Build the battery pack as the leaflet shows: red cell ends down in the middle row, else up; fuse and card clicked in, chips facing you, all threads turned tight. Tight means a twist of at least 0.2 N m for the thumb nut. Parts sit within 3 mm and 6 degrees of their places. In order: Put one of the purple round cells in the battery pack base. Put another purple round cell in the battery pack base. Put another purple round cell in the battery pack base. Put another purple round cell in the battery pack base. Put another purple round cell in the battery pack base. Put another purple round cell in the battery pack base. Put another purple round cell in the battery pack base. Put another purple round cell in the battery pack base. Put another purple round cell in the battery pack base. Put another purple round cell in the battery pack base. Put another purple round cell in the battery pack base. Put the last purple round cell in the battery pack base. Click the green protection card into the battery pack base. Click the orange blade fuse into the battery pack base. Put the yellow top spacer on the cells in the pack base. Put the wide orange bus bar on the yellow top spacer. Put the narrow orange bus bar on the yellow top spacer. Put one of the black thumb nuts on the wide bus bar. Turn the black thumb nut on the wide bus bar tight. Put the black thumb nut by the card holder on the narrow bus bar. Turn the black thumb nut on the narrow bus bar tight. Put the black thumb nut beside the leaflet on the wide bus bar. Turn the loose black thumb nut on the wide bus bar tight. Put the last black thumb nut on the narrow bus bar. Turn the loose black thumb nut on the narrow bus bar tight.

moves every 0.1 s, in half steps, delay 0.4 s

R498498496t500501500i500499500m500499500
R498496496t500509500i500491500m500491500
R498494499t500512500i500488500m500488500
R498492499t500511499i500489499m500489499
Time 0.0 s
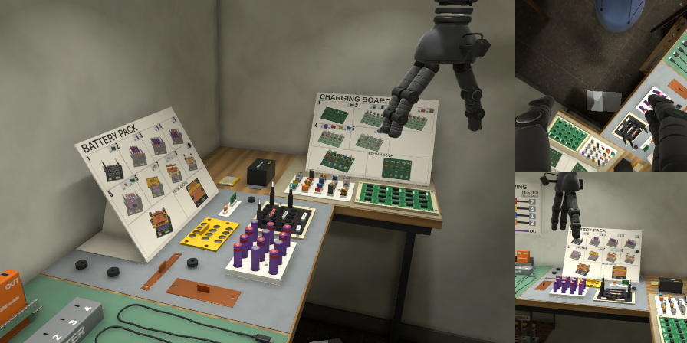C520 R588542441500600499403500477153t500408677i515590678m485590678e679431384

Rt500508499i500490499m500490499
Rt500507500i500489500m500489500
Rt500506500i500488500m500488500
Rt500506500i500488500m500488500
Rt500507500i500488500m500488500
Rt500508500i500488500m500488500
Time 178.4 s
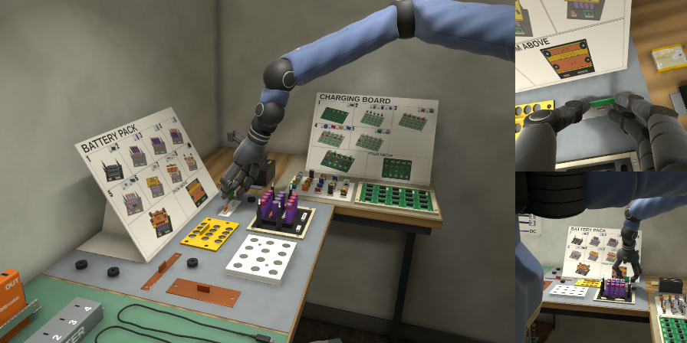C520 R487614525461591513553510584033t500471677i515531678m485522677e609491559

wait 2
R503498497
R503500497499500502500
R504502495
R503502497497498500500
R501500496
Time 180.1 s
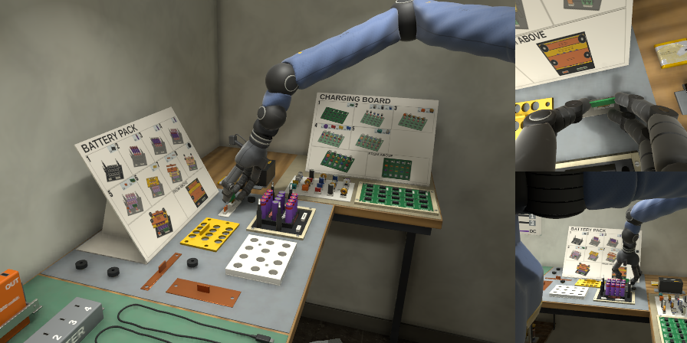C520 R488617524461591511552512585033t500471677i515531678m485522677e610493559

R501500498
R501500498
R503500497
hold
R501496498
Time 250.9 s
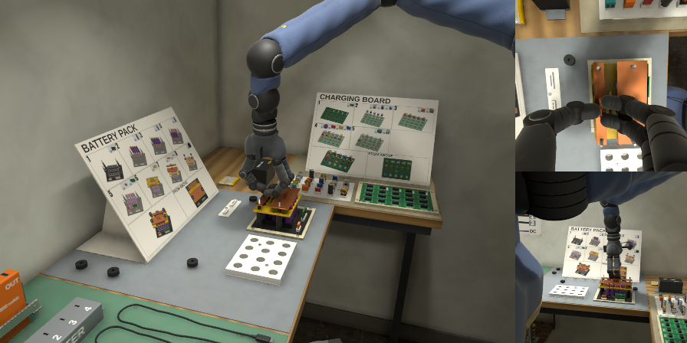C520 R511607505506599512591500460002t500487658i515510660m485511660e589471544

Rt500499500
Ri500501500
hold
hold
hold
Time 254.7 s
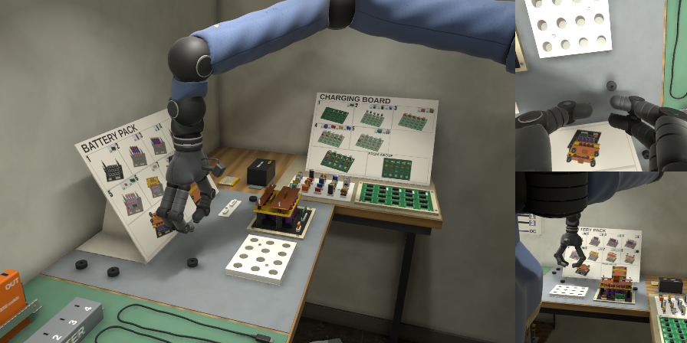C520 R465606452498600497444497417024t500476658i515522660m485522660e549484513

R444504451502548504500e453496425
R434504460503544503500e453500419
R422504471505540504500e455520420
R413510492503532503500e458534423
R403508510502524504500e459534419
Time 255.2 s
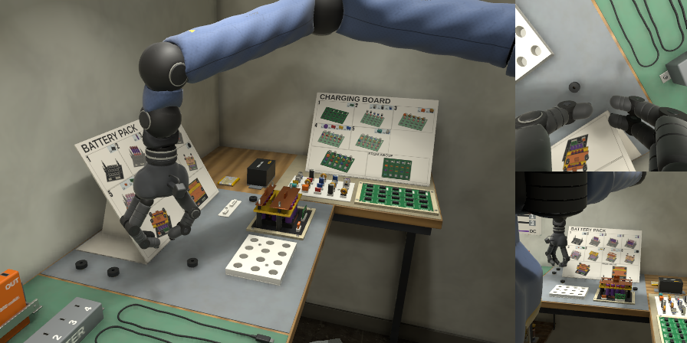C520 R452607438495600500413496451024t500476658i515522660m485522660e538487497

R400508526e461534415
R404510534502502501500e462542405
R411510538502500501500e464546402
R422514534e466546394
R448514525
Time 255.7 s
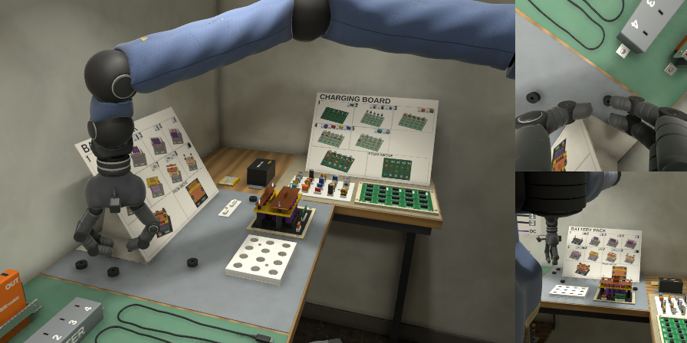C520 R431609435494600504402495478024t500476658i515522660m485522660e529491480

R474514512
R493510505
hold
R502498501
hold
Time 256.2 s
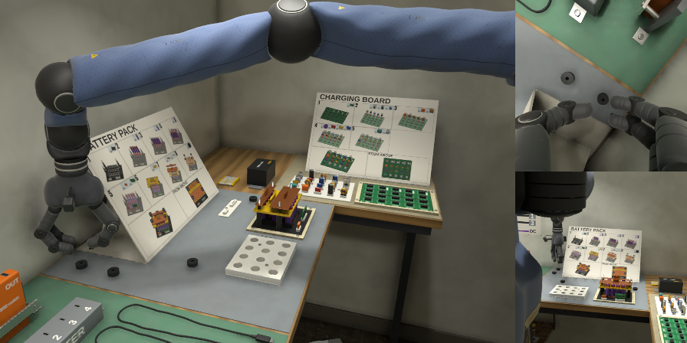C520 R408614443495600504402496480024t500476658i515522660m485522660e520502454

Rm500502500
hold
hold
R506508499
R507518498m500503501
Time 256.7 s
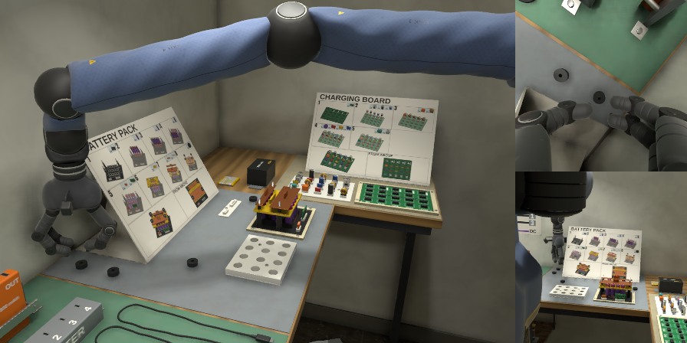C520 R408615443493600504402494480023t500476658i515522660m485521660e520502455

R510530498m500503501
R508532496
R507528498m500501500
R504516498m500499500
R504506498
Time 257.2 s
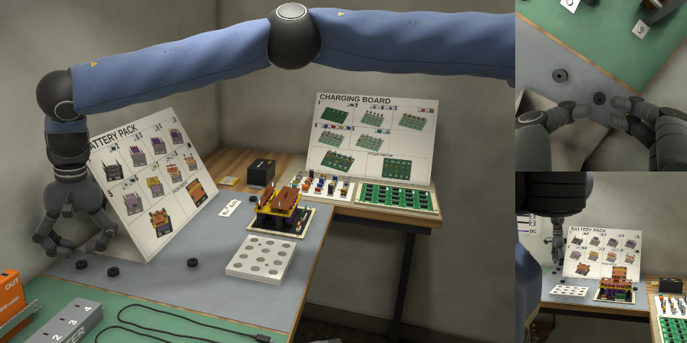C520 R408618443493600504402494480024t500476658i515522660m485523660e520504455

hold
hold
hold
hold
hold
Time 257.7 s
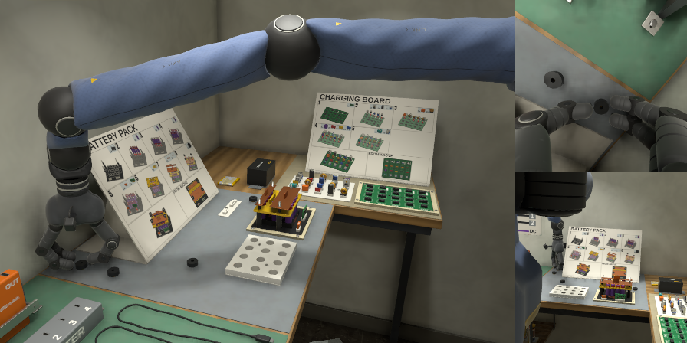C520 R409623443494600504402495480025t500476658i515522660m485523660e520508454

R506496499
hold
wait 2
Rt500504500i500496500m500495500
Rt500505500i500495500
Ri500495500m500494500
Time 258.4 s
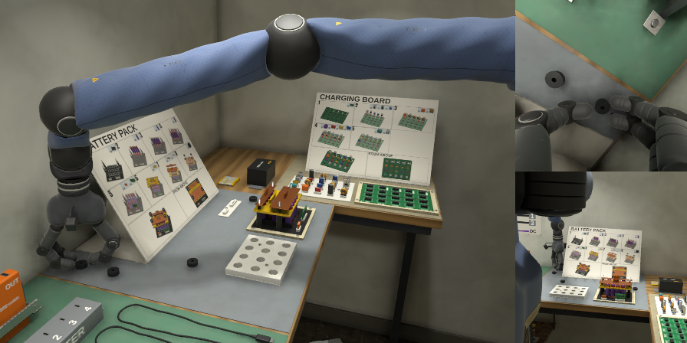C520 R409623443494600504402495480024t500476658i515522660m485523660e520507455

Rt500503501i500495500m500494500
Rt500503501i500495500m500494500
Rt500503500i500495500m500494500
Rt500500499i500499499m500499499
Rt500502497i500498498m500497497
Rt500504496i500497497m500496496
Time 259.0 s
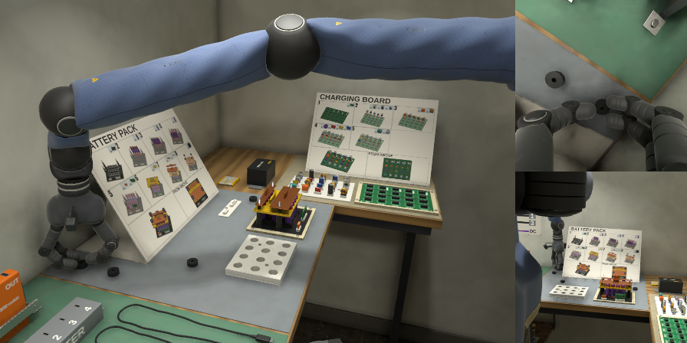C520 R409623443494600504402495480013t500481659i515516661m485516661e520507455

Rt500504497
hold
hold
Rm500497498
hold
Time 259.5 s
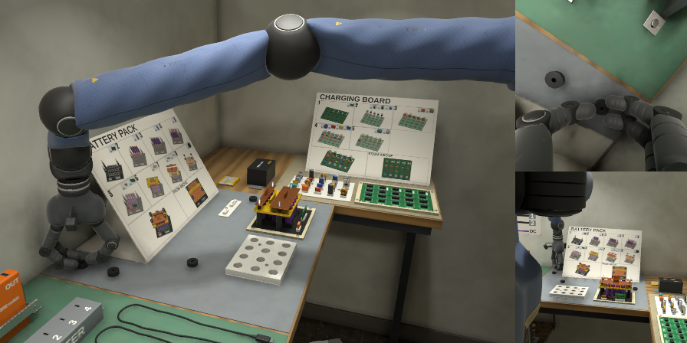C520 R409623443494600504402495480013t500481658i515516660m485515660e520507455

hold
hold
R505494497
R511482493
R522470490
R549464479
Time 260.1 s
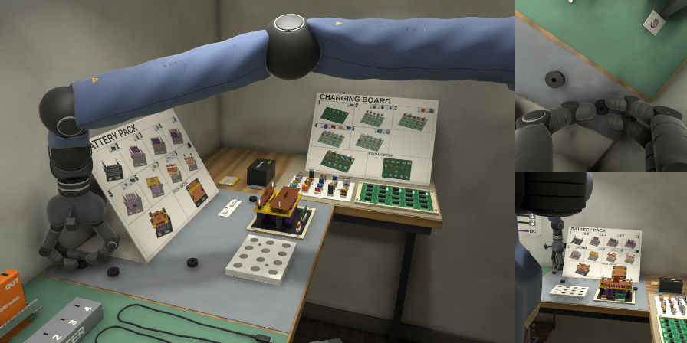C520 R409623443494600504402495480013t500481658i515516660m485515660e520507455

R577462468
R595464462
R603472458498496499500
R603478464498486499500
R597480477500476497500e531470563
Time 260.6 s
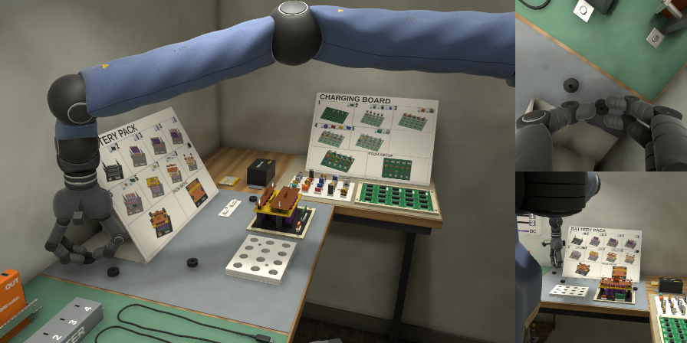C520 R418617439493600505402494480013t500481658i515516660m485515660e524499469

R590482495500462497500
R579484509498452496500
R564488523499446494500
R554488529498442496500
R546490533500440497500e531476541
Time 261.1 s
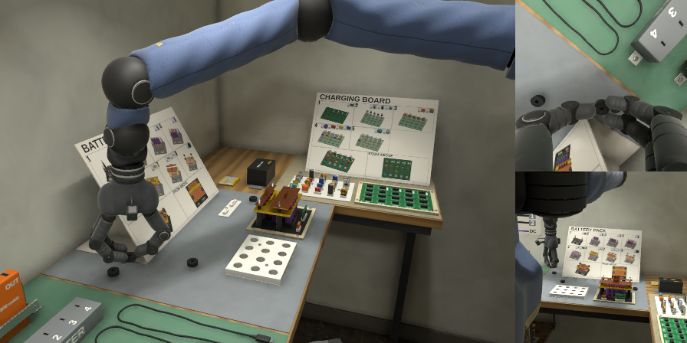C520 R444611433491600504407493463013t500481658i515516660m485515660e534489491

R542492537500440497500e531484541
R539488538500442497500e529492540
R540490539500442497500
R539490538501440498500
R539490538501440498500
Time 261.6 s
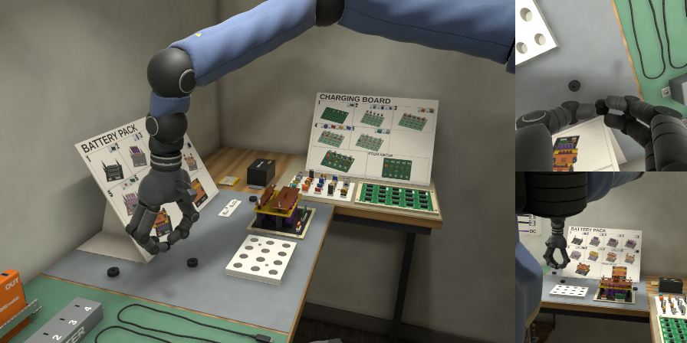C520 R458608441493600499439495421013t500481658i515516660m485515660e543482505

R540490536501440498500e529474527
R540490536501440498500
R540490536501440498500
R540490536501440498500
R539490538501440498500
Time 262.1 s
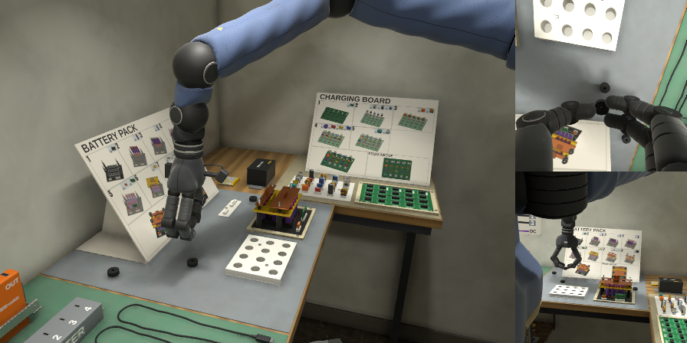C520 R468607452495600496489496401013t500481658i515516660m485515660e553476515

R539490538501440498500e527474517
R539490538503442500500e529488524
R540490536503440500500e531508534
R540490536501440498500
R539490538501440498500
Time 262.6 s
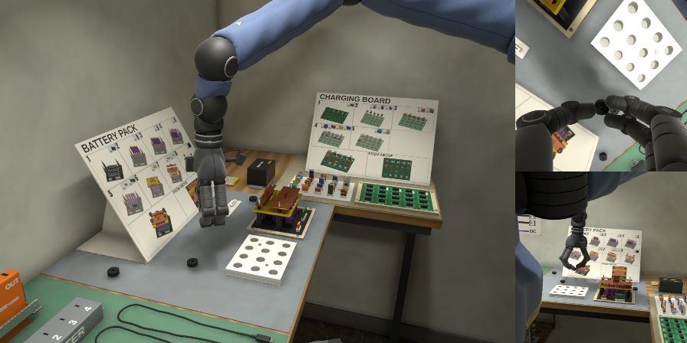C520 R478605462498600495544496410013t500481658i515516660m485515660e561469522

R539490535503440500500e532504530
R539490535503440500500e533514533
R542490537503440500500e534502528
R537490536503444500500e536512532
R525492521501462498500e522524526
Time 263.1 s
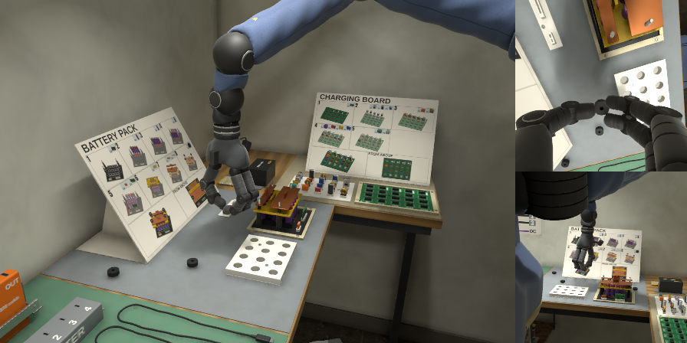C520 R489603473500600496585497447013t500481658i515516660m485515660e571468530

hold
hold
R501498496
R503496500500498500500
R517494514502478501500
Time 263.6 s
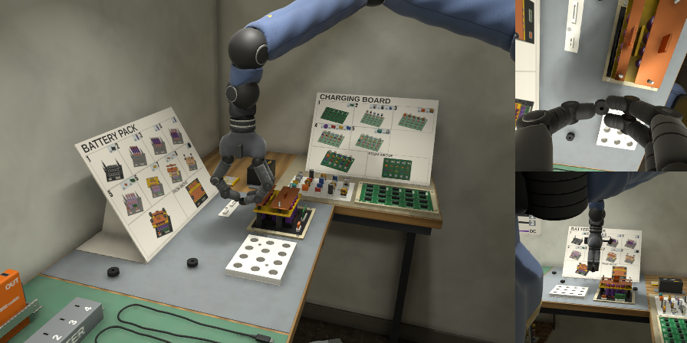C520 R496601480502600497599498483013t500481658i515516660m485515660e578471537

R531492528502456501500
R539490535502444501500
R540490536500440500500
R540490536500440500500e542512530
R540490536502440501500e546518533
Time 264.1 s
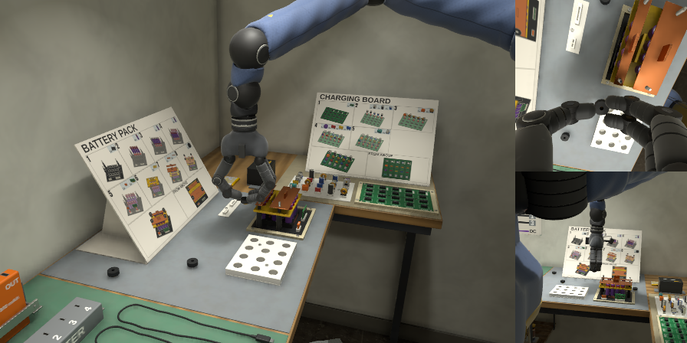C520 R498601482502600498600498494013t500481658i515516660m485515660e579470537

R540490536502440501500e543504526
R540488536503442500500
R539488535503440500500
R540490536500440500500
R540490536500440500500e549494520
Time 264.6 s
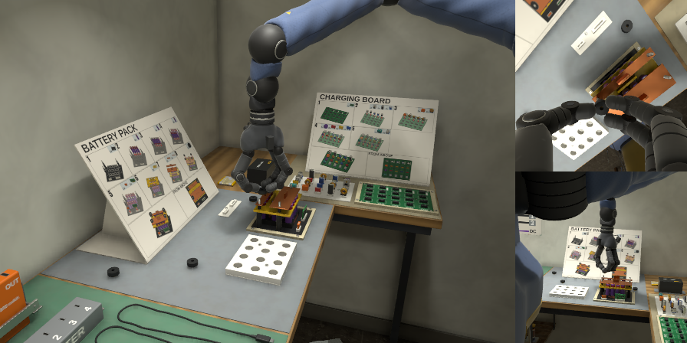C520 R509599494502600499585499553013t500481658i515516660m485515660e593469546

R540492536500442500500
R537488536502442501500e552524528
R540490536500442500500e557532532
R542492537500440500500
R539494538500440500500
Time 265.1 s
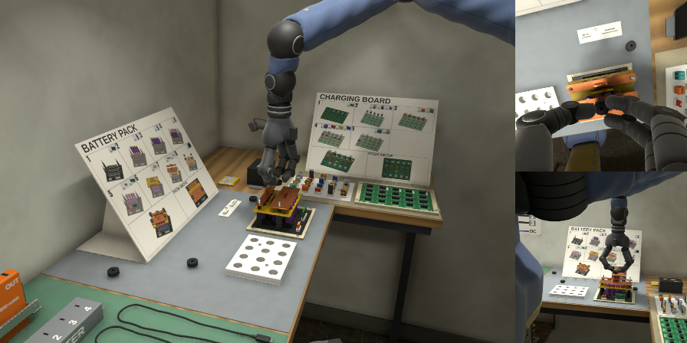C520 R519597503501600500549499587013t500481658i515516660m485515660e604467551

R536502532500444500500
R532512527500452500500
R521520518503470500500
R509522508503486500500e505508504
R503514500500494500500e497506500
